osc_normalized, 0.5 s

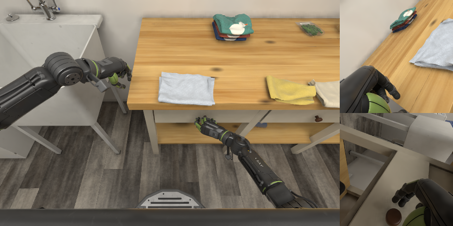R 526 -183 617, 93 -1 -37, 1 100 0, 54, tips 15 12 124, 23 81 126, 6 82 125, -10 40 66, -21 39 59. L 527 169 894, 21 -15 -97, -80 54 -26, 10, tips 15 -29 124, 15 -65 125, 7 -44 75, -10 -41 66, -21 -39 59. Base. Head 0 56. Camera 99 7 1327, 55 -1 -83, 0 -100 1

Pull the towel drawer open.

[0.010, -0.002, -0.001, 0.000, 0.000, 0.000, 0.09, -0.001, 0.038, 0.000, 0.000, -0.030, 0.000, 0.000, -0.032, 0.000, 0.000, 0.000, 0.000, 0.000, 0.000, 0.000, 0.000, 0.000, 0.000, 0.000, 0.000, 0.000, 0.78, 0.000, 0.000, 0.000, 0.000, 0.000, 0.000, 0.000, 0.000, 0.000, 0.000, 0.000, 0.000, 0.000, 0.000, 0.000, 0.000, 0.000, 0.000, 0.000, 0.000]
